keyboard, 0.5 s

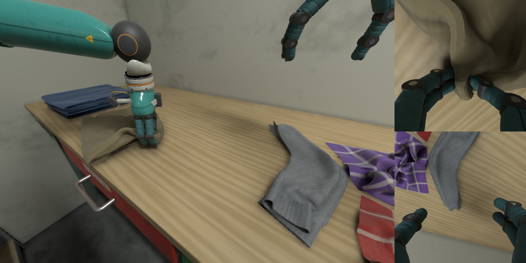R 231 1 298, 3 98 17, -99 0 17, 99, tips 0 -59 145, 12 58 147, -12 57 147. L -132 222 349, -2 100 10, -5 -10 99, 20, tips 0 23 145, 12 -14 147, -12 -15 147. Base. Head 35 30. Camera 1061, 0 50 87, 100 0 0

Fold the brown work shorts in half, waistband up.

L> d1 f1 x9 thumb 0 2 0 index 0 8 0 middle 0 6 0
